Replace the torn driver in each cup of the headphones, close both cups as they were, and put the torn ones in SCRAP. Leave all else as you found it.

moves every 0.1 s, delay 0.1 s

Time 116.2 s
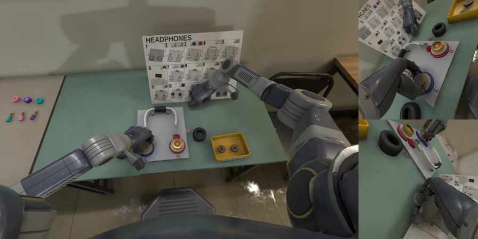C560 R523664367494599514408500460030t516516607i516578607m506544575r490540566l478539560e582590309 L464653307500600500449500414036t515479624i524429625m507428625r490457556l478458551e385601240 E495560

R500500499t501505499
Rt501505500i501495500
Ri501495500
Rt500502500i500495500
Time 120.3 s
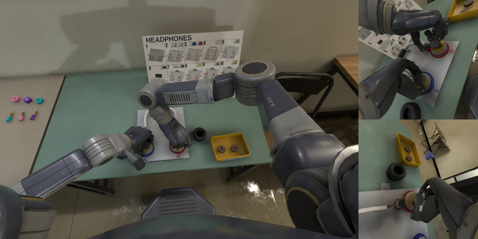C560 R497652310491599487583500444020t517523606i517571608m506545565r490542557l478541552e547578321 L464653307500600500449500414036t515479624i523428625m506428625r490457556l478458551e386601240 E495560

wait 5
R502500500
hold
hold
hold
R501501498
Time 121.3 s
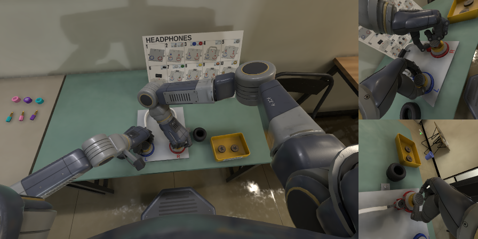C560 R497652311491599487583500444020t517523606i517571608m506545565r490542557l478541552e547578322 L464653307500600500449500414036t515479624i523428625m506428625r490457556l478458551e386601240 E495560

R501503497
R501504497
R501503498
R501503499
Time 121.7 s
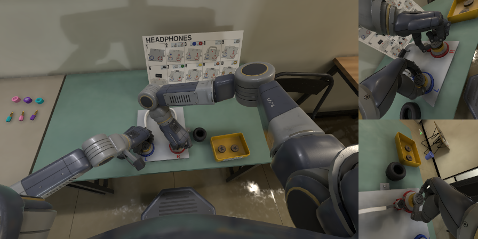C560 R497654310491599487583500444020t517523606i517571608m506545565r490542557l478541552e547579321 L464653307500600500449500414036t515479624i523428625m506428625r490457556l478458551e386601240 E495560

R501503499t500501500i501496499 Lt500483496m500507498
Ri500499500
Rt500499500i500501500
Rt500498500i500502500
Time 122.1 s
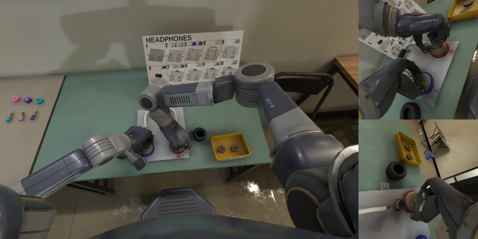C560 R497654310491599487583500444021t517522607i517571608m506545565r490542557l478541552e547579321 L464653307500600500449500414036t515479624i523428625m506428625r490457556l478458551e386601240 E495560

Rt499496500i499503500
Rt499496500i499504500
Rt498495501i499505500m500499504r500500503l500499503
Rt500497500m500500506r500500504
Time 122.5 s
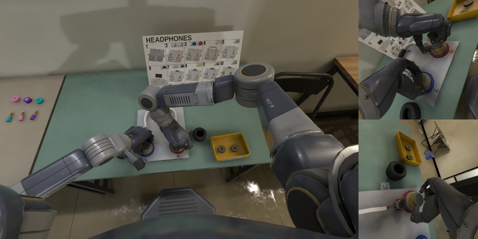C560 R497655310491599487583500444028t516517607i516576608m506544566r490542558l478541553e547579321 L464653307500600500449500414036t515479624i523428625m506428625r490457556l478458551e386601240 E495560

Rt500499500m500500506r500500504
Rm500499505r500500503l501498503
Rm500499504r500498504l501498503
R500494500r500498504
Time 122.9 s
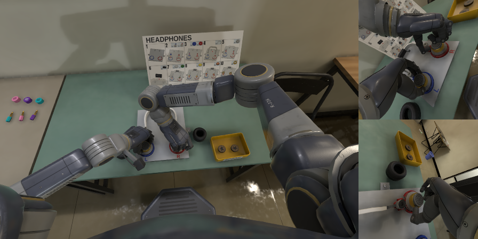C560 R497655310491599487583500444029t516516607i516578608m506543573r490542563l479538557e547579321 L464653307500600500449500414036t515479624i523428625m506428625r490457556l478458551e386601240 E495560

R500487500501500500500l501500502
R500481500505500497500
R500479499508500494500l500501501e492484504
R499482499509500494500e489482504
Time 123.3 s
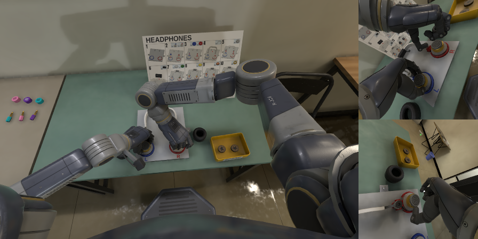C560 R497647310496600493583500444029t516516607i516578608m506543574r490540566l479538559e546575322 L464653307500600500449500414036t515479624i523428625m506428625r490457556l478458551e386601240 E495560

R500488499507500495500l500501501e491484503
R500493500e495492501
Re498498500
R501500499
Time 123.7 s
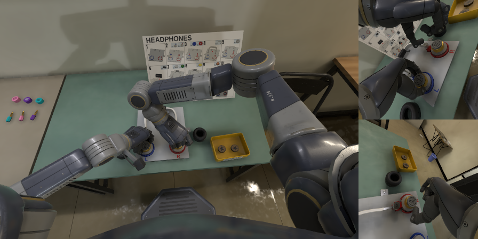C560 R497644311500600500583500443029t516516607i516578608m506543574r490540566l479539560e543571323 L464653307500600500449500414036t515479624i523428625m506428625r490457556l478458551e386601240 E495560

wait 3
Rt500500501i500501502m500500501
Rt502496508i501506510m500501512
Rt503487515i502517516m499513534
R501500499501500500500t498478514i505523512m499544546
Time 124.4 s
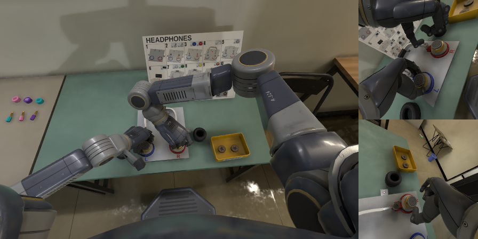C560 R497644310500600499583500444034t517514612i516583616m506543583r490540566l479539560e543571323 L464653307500600500449500414036t515479624i523428625m506428625r490457556l478458551e386601240 E495560

Rt499477507i506516505m501557535
Rt499486502i506506502m501540515
Rt499494500i503504500m501524502
Rt499498500
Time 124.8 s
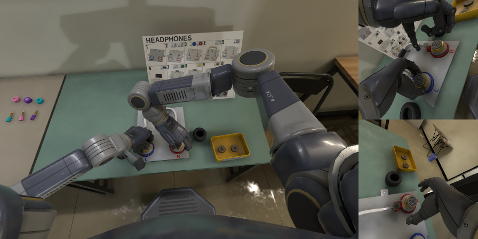C560 R497644310500600500583500444096t516489623i523604625m506598626r490540566l479539560e543571323 L464653307500600500449500414036t515479624i523428625m506428625r490457556l478458551e386601240 E495560

hold
R501502499t500509501i500488501m500490499
R501508499t500514501
R501510499t500514501i500487500m500489499
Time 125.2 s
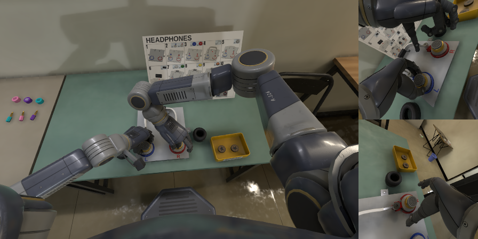C560 R497645310500600500583500444092t515492624i523598626m506599625r490540566l479539560e543572323 L464653307500600500449500414036t515479624i523428625m506428625r490457556l478458551e386601240 E495560

Ri500489500m500488500
R501504500i500488500m500488500
R501508500t500503498i500488500m500488500
R501512499t500510499i500495500m500495500
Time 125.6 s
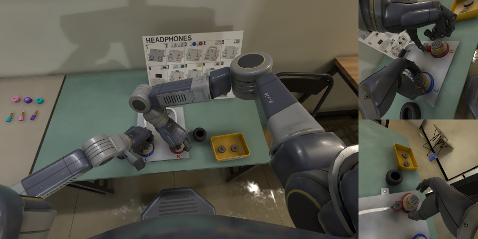C560 R497648311500600500582500443064t515504625i523583625m506584625r490540566l479539560e543574322 L464653307500600500449500414036t515479624i523428625m506428625r490457556l478458551e386601240 E495560

R501512499t500512500i500496500m500495500
R500509499t500502500m500498500e497503499
Rt500506500i500494500m500494500r500500498l500500498e498499500
R501500499t500501500i500499500m501500500r501500500l501500500
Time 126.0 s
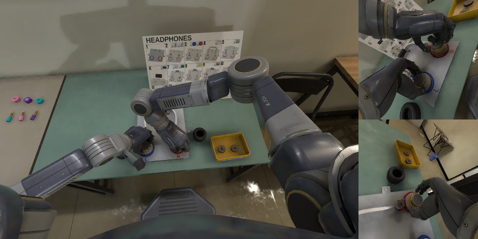C560 R497653310500600500583500443050t515513624i523577625m506579625r490540566l479539560e542575322 L464653307500600500449500414036t515479624i523428625m506428625r490457556l478458551e386601240 E495560

Rt500509499i500497499m500497499r500500499l500500499
Rt501514498i500493499m500494499r500500497l500500497
Rt501519496i499490498m500490498l501500497
Rt501517497i499491499r500500497
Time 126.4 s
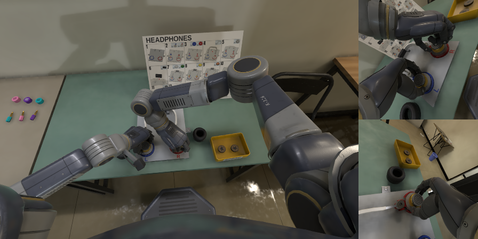C560 R497653310500600500583500444037t516521624i524573625m506574624r490540563l478539557e542575322 L464653307500600500449500414036t514479624i523428625m506428625r490457556l478458551e386601240 E495560

Rt501517496i499490498m500491498r500500497l501501498
R501500499t501518496i499489498l500500498
R501501499m500491498r500500497l500500498
Rr500501497l500500498
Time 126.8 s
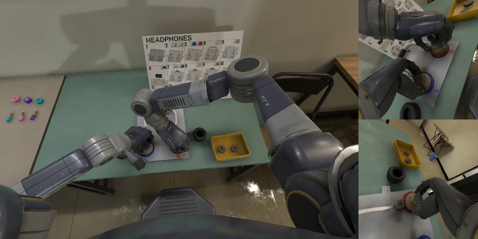C560 R497653310500600500583500444035t515522624i524572625m506573625r490540560l479540554e542575322 L464653307500600500449500414036t514479624i523428625m506428625r490457556l478458551e386601240 E495560

hold
hold
R500501499500517500500r500501499l500501499 L500502498500517501500t502481496i499510498m500508498
R500501499500535500500e521509499 L500502498500535501500t502480496
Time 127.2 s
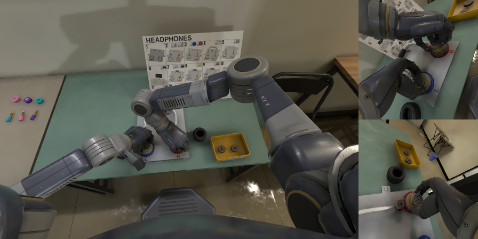C560 R497653311500600501577500436035t515522624i524572625m506573625r490541557l479540552e544576322 L464653307500600500441500419036t514479624i523428625m506428625r490457556l478458551e383597243 E495560

R501501500499539500500 L501501499500539500500
R501501500499533501500r499501499l500501499 L501501500499533500500
R501501499500528501500e522506497 L500501500500528500500e501442553
R501501499501526500500 L500501500500526500500e506466534
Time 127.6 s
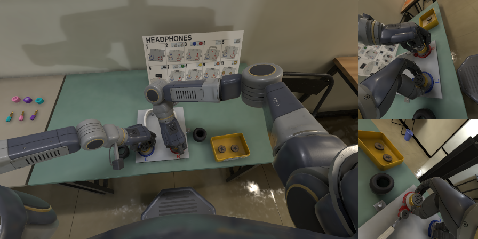C560 R497653310500600500536500407035t515522624i524572625m506573625r490542556l478542551e554579321 L464653307499600500409499458036t515479624i524428625m506428625r490457556l478458551e377568267 E495560

R500501500500527500500 L500501501500526500500e505498513
R500501500500532500500 L500501500500532500500e505529498
R500501500500538500500 L501501499500539500500e509537501
R501501500500543500500t503518496r500501499 L501501499500544499500
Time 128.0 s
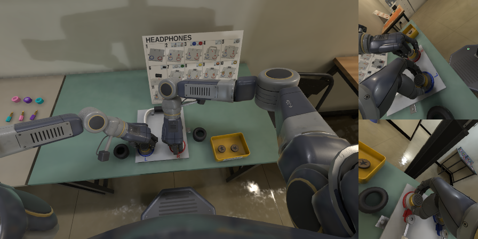C560 R497653310500600500489500401035t515522624i524572625m506573625r490542556l478542551e566582318 L464653307499600500400499504035t516479624i524428625m506428625r490457556l478458551e380575270 E495560

R501501500501550500500e548512479 L501501499500550500500e523509536
R501501500501555500500e550510474 L501501499500554500500
R501501500500556501500 L501501499499557500500
R501501500500555501500e542504471 L501501499499556500500e539496546
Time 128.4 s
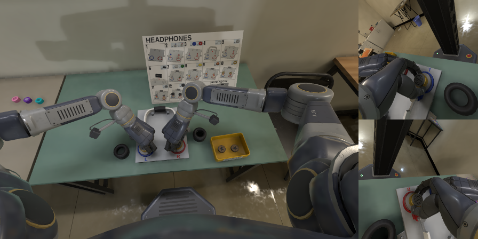C560 R497653310500600500422500437035t516522624i524572625m506573625r490543556l478542551e586587308 L464653307500600500432500573035t515479624i524428625m506428625r490457556l478458551e391577286 E495560

R501501500500551500500e533503474 L501501499500551500500
R501501500501546500500e524515470 L501501499500546500500
R501502499501544500500e516526466 L500501499500544500500
R501502499500543500500 L500501499500544500500
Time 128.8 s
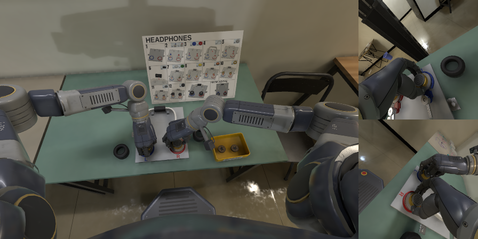C560 R497653310500600500400500503035t516522624i524572625m506573625r490543556l478542551e598592295 L464653307501600500496500600035t515479624i524428625m506428625r490457556l478458551e405573301 E495560

R500502499500544500500 L500501499500545501500t500481495e533491521
R500502499500546499500e484554448 L500501499500546501500e535483521
R501501499501548499500t502516497i499491498 L500501499500548500500t500483496
R501500500501536499500t501507499i499496499m500496499 L500501499500536500500t500492499i499504499m500504499e523489511
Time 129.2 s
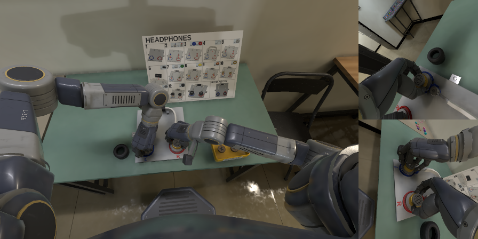C560 R496653310499600500424500565035t516522624i524572625m506573625r490543556l478542551e592613274 L464653307500600500560500580035t515479624i524428625m506428625r490457556l478458551e418568309 E495560

R500500500501517499500t500499500i500501500m500501500 L500500499500516500500t501500500i500499500m500499500
Rt500498500i500502500m500502500 Lt500501500i500498500m500498500
R500500500500499500500t500498500i500503500m500503500 L500500500500500500500t500502500i500497500m500497500
R501499500500484500500t500498500m500503500 L500498499500485500500t500503500i500496500m500496500
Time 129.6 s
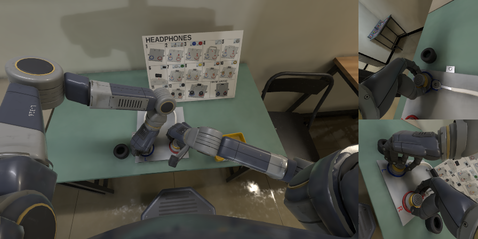C560 R497653310500600500434500575040t516519624i524574625m506575625r490543556l478542551e589617271 L464653307500600500570500571040t515481624i524426625m506426625r490457556l478458551e421566310 E495560

R500498499500465500500m500502500 L500496499500465500500t500503500
R500497499500455500500i500502500r500499501l500499501 L500495500500455500500r500501502l500501501e473507487
R499497499500454500500r500499502 L499496500500455500500r500502506l501502505e471505485
R499496500500456501500l500500501e504449548 L499497499500457500500r500501505l500501504e470506482
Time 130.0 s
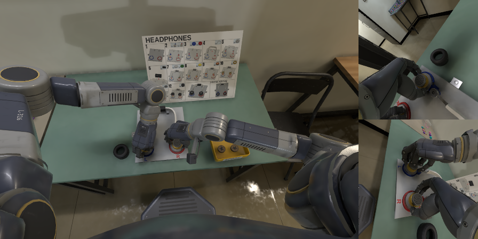C560 R497652310501600500403501525044t516518624i524577625m506577625r490542557l478541552e598597290 L464652307500600500518500598046t515484624i524423625m506423625r490459558l478460553e410569305 E495560

R499497500499457501500t499499500r500500503l500500502e493463538 L500499498500457499500l501501503
R499497499500457501500r500500504l501500503 L500499498500457499500r500500502l500500502
R499498499500455501500r500499503l501500503 L499499498500456500500r500500502e467505472
R500499499500450500500r500500502l501498505 L500499499500451500500r500500502l500500502
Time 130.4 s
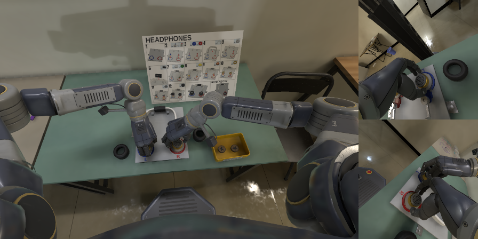C560 R497652310501600501408501461045t515517624i524577625m506577625r490542561l478541555e592586303 L464651307500600500454500589046t515484624i524423625m506423625r490459562l478460556e396572294 E495560

R500500498499446500500r500500502l501498503 L500500499500447500500r500500502e464505459
R499500498499444501500m500501500r500500502l501499503 L499500499500445500500r500500502l501500502e466501456
R499499499500445501500r500500502l500500502 L499500499500446500500e471494459
R500499499500451500500r500500502 L500499499500452500500r500501501
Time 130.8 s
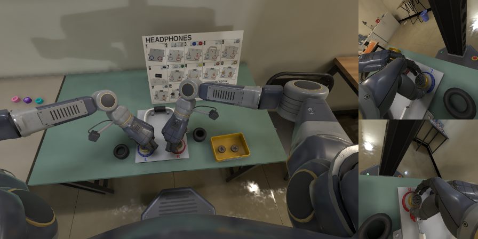C560 R497652310500600500466500406045t515517624i524577625m507577625r490541563l479539559e573584315 L464652307499600500404499527046t515484624i524423625m506423625r490459565l478460558e382572276 E495560

R501500499500457500500r500500502l500500501 L501499499501457500500r500501501l500500501
R501500499500462500500e463491511 L501500499501462500500
R501500499501467500500r500499501 L502500498500467499500e494494488
R501500499501470500500r500499501 L502500498500469499500e495516478
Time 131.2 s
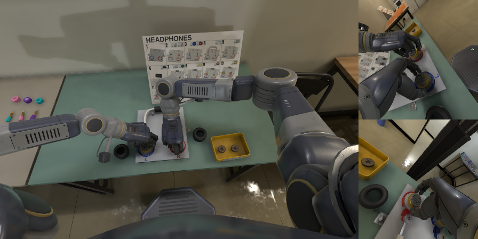C560 R497651310500600500524500403045t515517624i524577625m507578625r490541565l478539560e557580320 L464652307499600500404499471046t515484624i524423625m506423625r490460566l478460559e377567268 E495560

R501501499500471500500 L502500499500470500500
R501501499500467500500 L501501499500467500500
R501502499500463500500e472491502 L500502500500462501500
R501503499500462500500t500503500i500497500m500497500 L500502501501461501500t500497500i500503500m500504500
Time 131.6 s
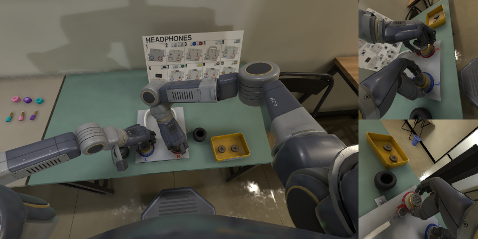C560 R497652310500600500567500426045t515517624i524577625m507578625r490540566l478539560e547577321 L464652306500600499431500428046t515484624i524423625m506423625r490460566l478460559e379589248 E495560

R501502499500474500500t500505500i500495500m500496500 L500501502501473501500t500495500i500505500m500505500
R501501499500489500500m500496500 L501500501500489501500t500495500m500505500
Rt500500501i499500500m500496500 Lt500496500i500504500m500506500
R501500500501501500500t500499500m500496500 Lt500498500i500501500m500502499
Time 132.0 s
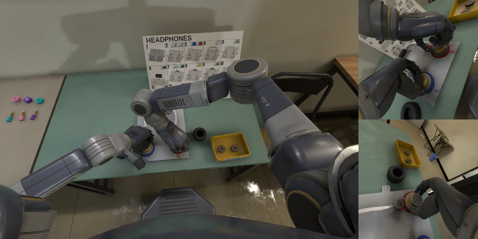C560 R497653310500600499583500445039t515519624i524574625m506573625r490540566l478539560e542576322 L464653307500600500450500413038t515481625i524427625m506428626r490460566l478460559e385601241 E495560

R501500499501502500500t500503500i500498500m500499500 L500500499500502500500t501489498i499503499m500504498r500500499l501500499
R501500499500504500500t501511498i500494499m500497499r500500498l501500498 L500500498500504500500t502481496i499507499m500507498r500500497l501500497
R501500499500517500500t501513498r500500497e509503500 L501501498500517500500t502479495i499509498m500509497
R501500499500533500500i499495499m500496499r500500497l501500497 L502502498500533500500t501480495i499511498m500510497r500500497l501500497
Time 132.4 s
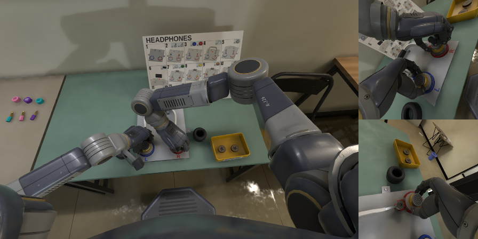C560 R497653310500600500576500435037t515521624i524573625m507573625r490540564l479539558e544576322 L464653307500600500440500420036t515479624i524427625m506428625r490460563l479460557e382596244 E495560

R501500500500538500500t501513497i499494499m500494498r500500497e526510498 L501502499500538500500m500511497r500500497
R501500500500534501500i499493499r500500497l501500497 L501501500500534500500l500500498e491433558
R501500500500528501500r500500497 L501501500500528500500r500500497l500500498e502449547
R501500499500526500500t502513498r500500497l500500498 L500501500500526500500e506473530
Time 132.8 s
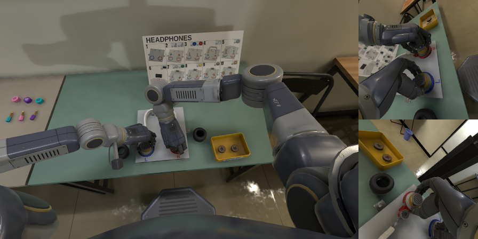C560 R497653310500600500535500406036t515521624i524573625m507573625r490540560l479539555e554580320 L464653307500600500409500459035t515479624i524428625m506429625r490460560l479460554e377569266 E495560

R500501499500527500500t502514497i499492498m499493498r500501497l500500498 L500501500500527500500m500509497r500499497l500499498e505502511
R500501499500532500500l500500498 L500502500500533500500e505531497
R501500499501538500500t502515497i499492499r500501498l500501498 L500502499500539500500
R501500499501543500500t502518496i499491499m500492498e542509485 L500501498500544500500r500499499l500499499
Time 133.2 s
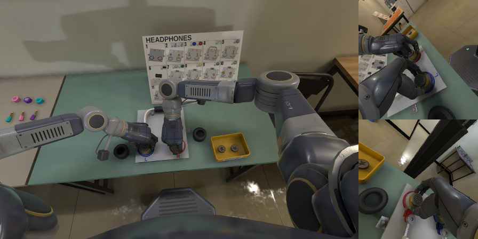C560 R497653310500600500487500401036t515521624i524573625m506573624r490541557l479540552e567584317 L464653308500600500400500505035t515479624i524428625m506429625r490459557l478459552e380575270 E495560

R501501500500549501500r499501499l500501499 L501501499500550500500
R501501500500554501500t502519496i498489498m500490498l500501499e549510474 L501501499500555500500
R501501500500556500500r500501499l500501499 L501501498500557500500t502480495r499499499l500500499
R501501500500554500500e540503472 L500501499499555500500e538496544
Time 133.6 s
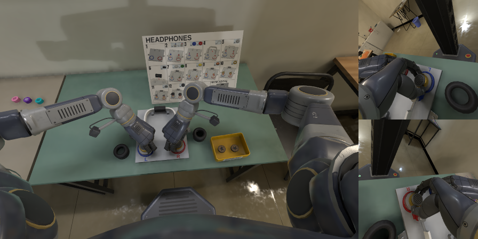C560 R497653310500600500420500439036t516522624i524572625m506572625r490542556l478541551e587588307 L464653307500600501433499574035t515479624i524428625m506429625r490458557l478458551e391577287 E495560

R501500500501547500500 L500501499499548501500
R501501500501542499500 L500502499500543501500e533493530
R501501499500540499500e515512478 L499501499500541500500
R501501498500540500500 L499501499500541500500
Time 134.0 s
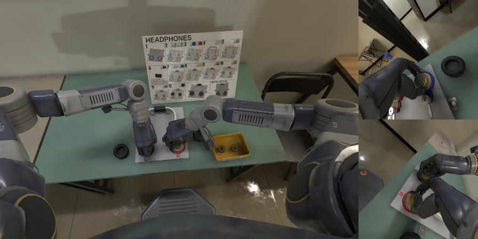C560 R497653310500600500400500501036t516522624i524572625m506572625r490542556l478541551e598590297 L464653307501600500494500600035t515479624i524428625m506429625r490458556l478459551e405574300 E495560

R500502498500540500500 L499501499500541501500e531488521
R500502499500543499500 L499501499500543501500e534484521
R500501499500547499500 L499502499500547500500
R501500500500540499500 L499502499500540500500e523491511
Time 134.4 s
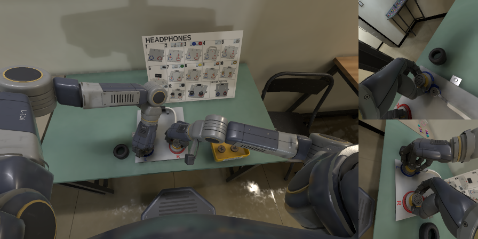C560 R496653310499600500421499561036t516521624i523572625m506572625r490542556l478541551e594610278 L464653307501600500556500583035t516479624i524428625m506429625r489458556l478459551e417569308 E495560

R501500500500521499500 L499501499500521500500
Rt500520495r499501500l500501500
hold
hold
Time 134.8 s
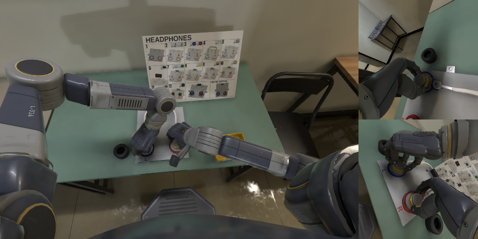C560 R497653310499600500434500575036t516521624i523572625m506572625r490543556l478542551e590615273 L464653307501600499570500571035t516479624i524428625m506429625r489458556l478459551e421567310 E495560

R500500499500501499500t500511498i499494499m500495499 L499501500501500501500t500489498i499506499m500505499
Rt500501500i500499500m500499500 L499501500501501500500t500499500i500501500m500501500
Rt500499500i500501500m500501500 Lt500501500i500499500m500499500
R501500499500496500500t500498500i500503500m500503500 L499501500500496500500t500502500i500497500m500498500
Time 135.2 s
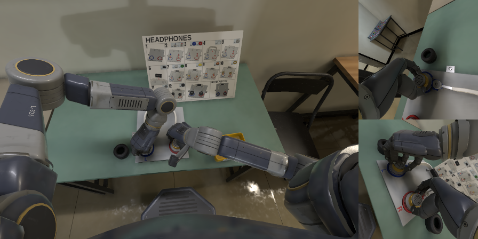C560 R497653311500600500434500575039t516519625i524573626m506573625r490543556l478542551e590616273 L464653307501600500571500571038t516480624i524427625m506428625r489458556l478459551e421567310 E495560

R501499499500478500500t500497500i500504500m500504500 L500499499500478500500t500503500i500496500m500496500
R500498499500460500500t500497500 L500497499500461500500e476507489
R500497499500455500500e522446550 L499497499500455500500
R499496499500456500500r500500502l500499501 L499498500500456500500t500501500m500499500r500502503l500501501
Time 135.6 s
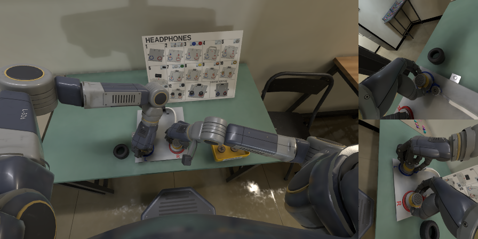C560 R497653310501600500407501537045t516517625i524577626m506577625r489543556l478542551e598600287 L464652307500600500530500595044t515483624i524423625m506424625r489458556l478459551e412569306 E495560

R499496499500458501500r501497504l501498504e499450544 L499498499500458500500m500499500r500502506l501502505e471507482
R499497500500459501500r501497504l500499503e490465534 L499498498500459500500l501501504
R499498500500459501500t499500500r500499503l501498505 L500499498500459500500
R499499499499456501500r500500502l500500503 L500499499500457500500r500500502l500500502e468508471
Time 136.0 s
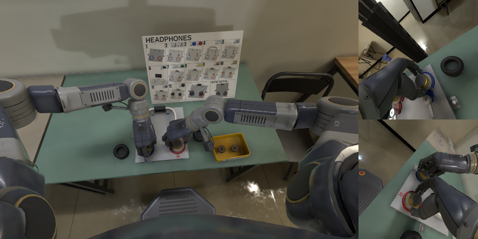C560 R497652310501600501403501476046t516516625i524577626m506577625r490540560l478540555e595584303 L464652307500600500467500595045t515483624i524423625m506423625r490460562l478460555e399573296 E495560

R499499499499450500500r500500502l500500503 L500499499500451500500i499500500r500500502e465505465
R499499499500445500500r500500502l500500502 L499500499501446500500l500500502
R499499498500443501500r500500502 L499500499501445500500r500500502e466501455
R500499498500446501500r500500502 L500500498500447500500r500500502l501500502
